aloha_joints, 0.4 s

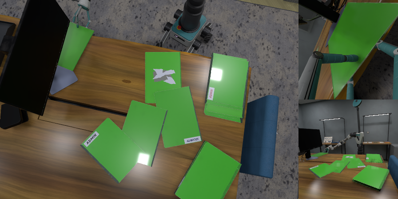R joints 18 56 -19 64 -29 24 -98, 742 -558 26, 93 22 -29, -28 -6 -96, 58, tips 0 19 185, 34 27 200, -34 27 200. Torso joints 259. Base. Camera 1170 362 1418, -21 -14 -97, -58 82 1
[0.321, 0.979, -0.336, 1.113, -0.506, 0.423, -1.702, 0.33, 0.000, 0.019, 0.185, 0.034, 0.027, 0.200, -0.034, 0.027, 0.200, 0.259, 0.000, 0.000, 0.000]

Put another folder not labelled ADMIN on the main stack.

[0.106, 1.034, -0.242, 1.448, -0.545, 0.202, -1.615, 0.35, 0.000, 0.034, 0.175, 0.033, 0.020, 0.200, -0.034, 0.019, 0.200, 0.259, 0.000, 0.000, 0.000]
